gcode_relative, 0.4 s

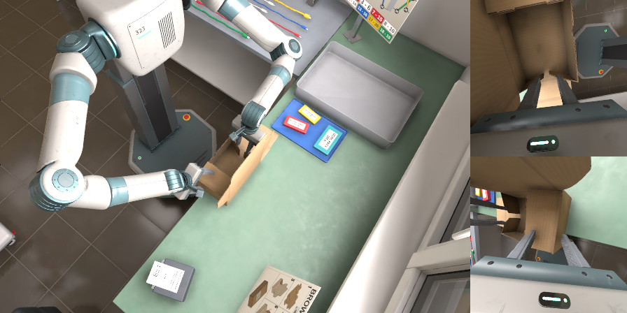R 505 -176 914, 6 51 -86, 8 -86 -50, 70. L 512 38 904, -5 -6 -100, -100 -7 5, 42. Base. Camera 851 -450 2123, -25 32 -91, 74 67 4

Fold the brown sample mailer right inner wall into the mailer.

T1 G91 G1 X-1.4 Y8.0 Z-18.8 A-18.4 B-1.2 C-0.6 S65.8
T2 G91 G1 X-0.2 Y-0.3 Z0.1 A0.0 B0.0 C0.0 S43.7
